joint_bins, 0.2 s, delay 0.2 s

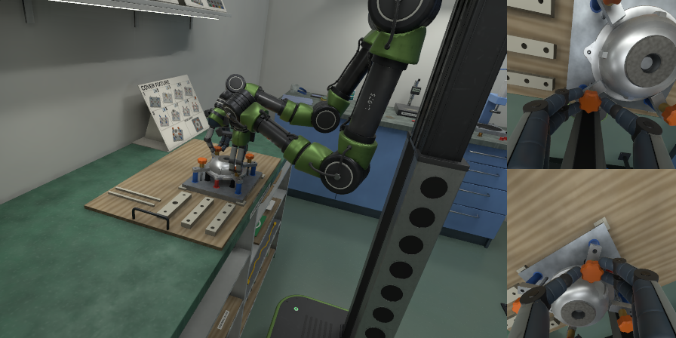R joints -10 15 92 32 -83 127, 573 -72 113, -1 -1 -100, -41 -91 1, 24, tips 0 -22 144, 12 19 146, -12 20 146. L joints -16 -1 111 36 -93 119, 441 55 113, 0 1 -100, 9 -100 -1, 24, tips 0 20 144, 12 -21 146, -12 -21 146. Torso joints 748. Base. Camera 142 983 560, 23 -88 -41, -94 -31 12

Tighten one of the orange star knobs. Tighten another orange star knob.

132 132 122 152 113 86 55 128 123 129 128 133 129 128 133 129 127 120 136 120 154 159 55 128 133 129 128 124 129 128 124 129 128 128 128 128
